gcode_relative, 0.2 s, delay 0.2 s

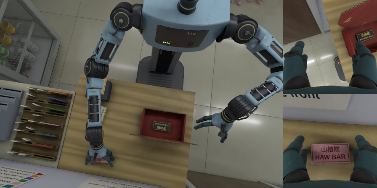R 688 -311 878, 63 3 -78, 5 -100 0, 112, tips 19 -66 131, 19 66 131, -19 66 131, -19 -66 131. L 472 208 1021, 41 -18 -89, -35 -94 3, 112, tips 19 66 131, 19 -66 131, -19 -66 131, -19 66 132. Base. Camera 531 -107 1919, -21 -3 -98, -12 99 0

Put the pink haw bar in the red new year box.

T1 G91 G1 X-0.8 Y-1.2 Z0.1 A0.0 B0.1 C-0.5 S111.7
T2 G91 G1 X0.0 Y0.0 Z0.0 A0.0 B0.0 C0.0 S111.4
